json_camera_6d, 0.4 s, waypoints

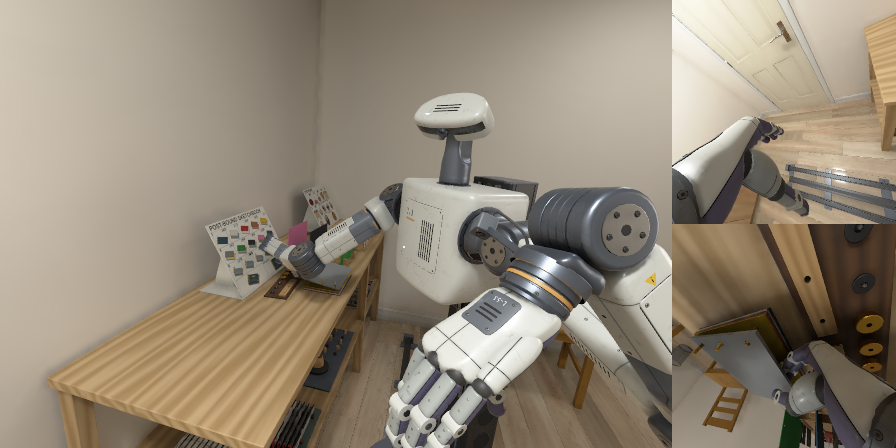R -87 188 1409, 96 1 30, -11 93 35, 15, tips 15 33 124, 24 63 126, 6 63 125, -10 41 64, -22 40 58. L 111 189 323, -5 97 25, 95 -3 32, 96, tips 15 12 123, 21 -106 124, 4 -106 125, -13 -107 122, -28 -104 102. Base. Camera 590, 5 -97 -25
{"right": {"position": [-0.087, 0.188, 1.409], "rotation": [0.273, 0.369, -0.889, -0.114, 0.930, 0.351], "gripper": 0.015, "thumb": [0.015, 0.033, 0.124], "index": [0.024, 0.063, 0.126], "middle": [0.006, 0.063, 0.125], "ring": [-0.010, 0.041, 0.064], "little": [-0.022, 0.040, 0.058]}, "left": {"position": [0.111, 0.189, 0.323], "rotation": [-0.321, -0.250, 0.913, 0.945, -0.030, 0.324], "gripper": 0.096, "thumb": [0.015, 0.012, 0.123], "index": [0.021, -0.106, 0.124], "middle": [0.004, -0.106, 0.125], "ring": [-0.013, -0.107, 0.122], "little": [-0.028, -0.104, 0.102]}, "base": [0.000, 0.000, 0.000]}

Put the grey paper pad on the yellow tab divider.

{"right": {"position": [-0.109, 0.178, 1.432], "rotation": [0.241, 0.451, -0.859, -0.272, 0.881, 0.386], "gripper": 0.013, "thumb": [0.016, 0.033, 0.124], "index": [0.024, 0.059, 0.125], "middle": [0.006, 0.061, 0.125], "ring": [-0.010, 0.040, 0.066], "little": [-0.021, 0.039, 0.059]}, "left": {"position": [0.111, 0.190, 0.323], "rotation": [-0.321, -0.250, 0.913, 0.945, -0.030, 0.324], "gripper": 0.096, "thumb": [0.015, 0.012, 0.123], "index": [0.021, -0.106, 0.124], "middle": [0.004, -0.106, 0.125], "ring": [-0.013, -0.107, 0.122], "little": [-0.028, -0.104, 0.102]}, "base": [0.000, 0.000, 0.000]}
